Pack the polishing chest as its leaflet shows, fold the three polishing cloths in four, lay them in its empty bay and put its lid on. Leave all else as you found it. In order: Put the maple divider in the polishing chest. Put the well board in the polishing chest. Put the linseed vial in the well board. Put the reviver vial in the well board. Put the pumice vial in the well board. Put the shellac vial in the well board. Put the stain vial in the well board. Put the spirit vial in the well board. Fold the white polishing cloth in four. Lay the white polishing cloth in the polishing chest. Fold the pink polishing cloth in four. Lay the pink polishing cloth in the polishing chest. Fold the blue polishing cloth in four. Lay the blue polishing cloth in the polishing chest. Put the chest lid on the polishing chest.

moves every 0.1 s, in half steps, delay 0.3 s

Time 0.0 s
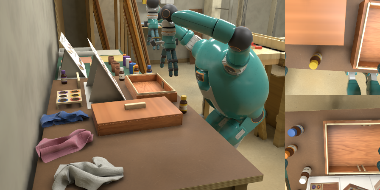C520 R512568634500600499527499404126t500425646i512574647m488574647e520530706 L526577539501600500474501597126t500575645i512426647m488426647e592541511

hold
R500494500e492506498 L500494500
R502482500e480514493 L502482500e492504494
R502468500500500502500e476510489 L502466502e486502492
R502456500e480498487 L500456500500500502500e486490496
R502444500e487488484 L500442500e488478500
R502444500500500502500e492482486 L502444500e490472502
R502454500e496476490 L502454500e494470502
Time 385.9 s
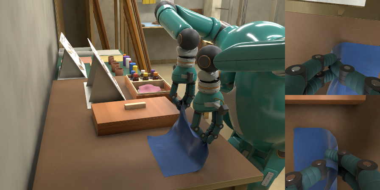C520 R535594471495600500593505536000t500495645i512497645m488504648e522518543 L548599425507600502405507471000t500506645i512498647m488501645e606527383

R528506507502496496500 L528506507500500494500
R520504505 L520506505500500494500
R510502502
R502500502500500498500 L502500502
hold
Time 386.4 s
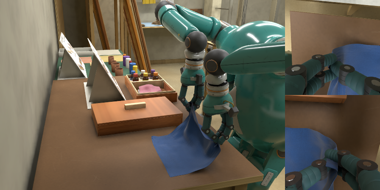C520 R544596474499600500592501539000t500495645i512497645m488504648e522518543 L556602427513599503405513471000t500506645i512498647m488501645e608527383

L500500500
hold
hold
hold
R494502498 L494500498500500502500
R486504496500498500500 L488502498
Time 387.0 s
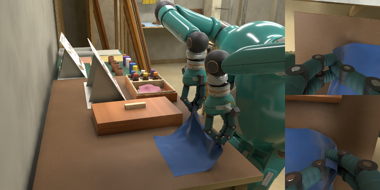C520 R544596474500600500592500539000t500495645i512497645m488504648e522518543 L557602428514599504405514471000t500506645i512498647m488501644e608527383

R476508495500496500500 L480504495500500502500
R470510495500496500500 L474506493500500504500
R468510493 L472504491
R470510491500496500500 L472504491498500504500
R470510491 L472504491498500504500
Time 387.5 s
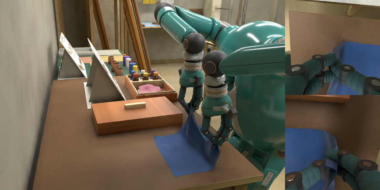C520 R540598473500600500591500541000t500495645i512497645m488504648e521521543 L553603427512599504405512471000t500506645i512498647m488501645e606528383

R468510493500496500500 L472506493498500504500
R470514493500496500500 L474508493498500506500
R474518493500496500500 L474510493
R476520493500496502500e498512498 L476514491500500504500
R476522493500496502500e500510494 L478516493500500504500
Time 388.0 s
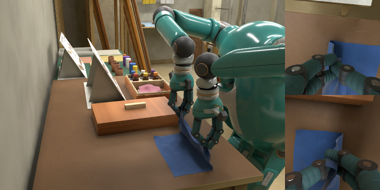C520 R531602471500600500590500544000t500495645i512497645m488504648e520525543 L545604424507600502405508471000t500506645i512498647m488501645e602529383

R476522495500496500500e498514496 L478518493498500506500
R476522495500496500500 L478516493498500506500
R476524493500496500500 L478518493
R476522493500496500500 L476516493500500504500e484502503
R476522493500496500500 L476518493498500506500
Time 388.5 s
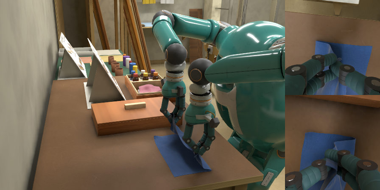C520 R525607469500600500588500547000t500495645i512497645m488504648e519529541 L539608422504600501404504471000t500506645i512498647m488500645e599532383

R476522495500496500500 L478516493
R480518495 L484514495500500504500
R486514496500498500500 L488510496
R494506498 L494504498
hold
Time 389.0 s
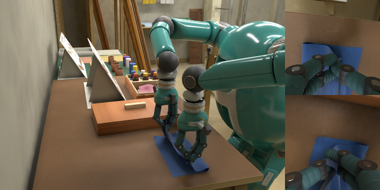C520 R518613467500600500587499550000t500495645i512497645m488504648e519535540 L533613421500600501404500471000t500506645i512498647m488500645e595533383

hold
hold
R504494500 L504496502
R512488502 L510492502
R520482505 L518486505
R524476507 L522482507
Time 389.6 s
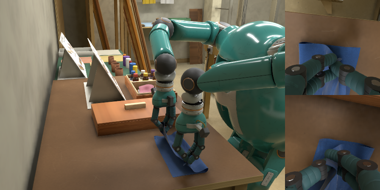C520 R518613467500600500587500550000t500495645i512497645m488504648e519535540 L533613421499600501404500471000t500506645i512498647m488500645e595533383

R526474509498500502500e500474510 L522480507
R526474509e502472508 L522480507498500498500
R526474507e504474506 L522480507
R526476507 L524482507
R528478507 L524484507
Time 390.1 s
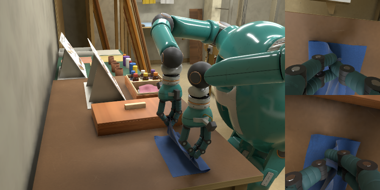C520 R524607469499600499587501550000t500495645i512497645m488504648e519529542 L538609422500600500404500471000t500506645i512498647m488500645e599531383

R530480507 L526486509
R530482507 L526486509
R532482509 L526488509
R532484509 L528488507
R532486507 L528490507
